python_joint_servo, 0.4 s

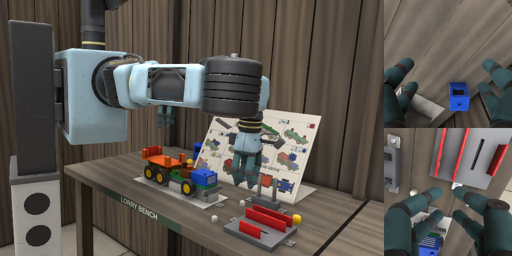R joints 101 77 -107 126 -91 84 15, 380 -290 112, 0 0 -100, -84 -55 0, 13, tips 19 -14 131, 19 15 131, -19 14 131, -19 -14 131. L joints 82 74 -76 111 -90 96 92, 432 331 161, 0 0 -100, 58 81 0, 87, tips 18 52 131, 19 -52 131, -19 -51 131, -19 52 132. Torso joints 648. Base. Camera -141 -899 389, 49 85 -18, 87 -49 4
right.servo_j([1.768, 1.352, -1.862, 2.201, -1.592, 1.463, 0.266])
right.gripper.move(0.013)
right.move_thumb(0.019, -0.014, 0.131)
right.move_index(0.019, 0.015, 0.131)
right.move_middle(-0.019, 0.014, 0.131)
right.move_ring(-0.019, -0.014, 0.131)
left.servo_j([1.430, 1.291, -1.335, 1.945, -1.570, 1.675, 1.599])
left.gripper.move(0.087)
left.move_thumb(0.018, 0.052, 0.131)
left.move_index(0.019, -0.052, 0.131)
left.move_middle(-0.019, -0.051, 0.131)
left.move_ring(-0.019, 0.052, 0.132)
torso.move(0.648)
base.move(0.000, 0.000, 0.000)

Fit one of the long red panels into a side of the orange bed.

right.servo_j([1.684, 1.452, -1.885, 2.009, -1.648, 1.386, 0.240])
right.move_index(0.019, 0.014, 0.131)
left.servo_j([1.430, 1.290, -1.335, 1.944, -1.571, 1.675, 1.599])
left.move_middle(-0.019, -0.052, 0.131)
